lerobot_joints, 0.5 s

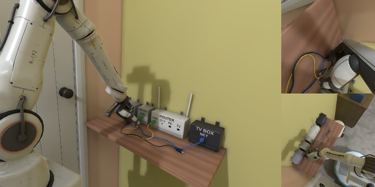R joints 5 14 127 -67 -15 -7, 646 -37 849, 51 -46 -73, 47 86 -22, 46, tips 21 20 177, 21 113 178, 9 62 105, -14 57 94, -30 55 85. Torso joints 453. Base. Camera -111 -432 1228, 88 41 -23, 44 -90 5
{"j1.pos": 5.2, "j2.pos": 13.5, "j3.pos": 127.5, "j4.pos": -67.2, "j5.pos": -14.6, "j6.pos": -6.5, "grip.pos": 34, "thumb_x.pos": 21.4, "thumb_y.pos": 19.7, "thumb_z.pos": 176.8, "index_x.pos": 21.2, "index_y.pos": 112.6, "index_z.pos": 178.2, "middle_x.pos": 9.2, "middle_y.pos": 62.2, "middle_z.pos": 104.9, "ring_x.pos": -14.2, "ring_y.pos": 57.2, "ring_z.pos": 93.5, "little_x.pos": -30.0, "little_y.pos": 55.1, "little_z.pos": 84.6, "t1.pos": 453.2, "forward.pos": 0.0, "left.pos": 0.0, "turn_left.pos": 0.0}

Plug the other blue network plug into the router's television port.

{"j1.pos": -0.4, "j2.pos": 9.8, "j3.pos": 132.7, "j4.pos": -49.1, "j5.pos": -11.9, "j6.pos": -22.0, "grip.pos": 35, "thumb_x.pos": 21.1, "thumb_y.pos": 20.1, "thumb_z.pos": 176.6, "index_x.pos": 21.4, "index_y.pos": 113.3, "index_z.pos": 178.3, "middle_x.pos": 9.1, "middle_y.pos": 61.8, "middle_z.pos": 104.4, "ring_x.pos": -14.2, "ring_y.pos": 57.2, "ring_z.pos": 93.6, "little_x.pos": -29.5, "little_y.pos": 55.2, "little_z.pos": 84.6, "t1.pos": 453.2, "forward.pos": 0.1, "left.pos": 0.0, "turn_left.pos": 0.0}
